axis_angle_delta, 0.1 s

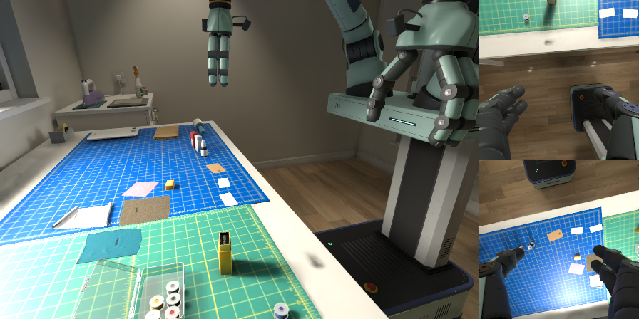R 694 -51 298, 5 2 -100, 27 96 3, 126, tips 0 -76 176, 15 73 178, -15 73 178. L 459 382 240, 11 -3 -99, -2 -100 3, 126, tips 0 76 177, 15 -73 178, -15 -73 178. Camera 858 729 344, -25 -90 -36, -96 28 -2

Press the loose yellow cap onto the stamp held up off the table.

right position: 2.0 0.8 -1.6; rotation: 0.13 -0.18 -0.97 13.3; gripper: 11.2; thumb: 0.0 0.6 0.0; index: 0.0 -1.0 0.0; middle: 0.0 -1.0 0.0
left position: 2.5 0.2 -1.2; rotation: -0.17 -0.97 -0.17 5.7; gripper: 11.2; thumb: 0.0 -0.6 0.0; index: 0.0 1.1 0.0; middle: 0.0 1.1 0.0
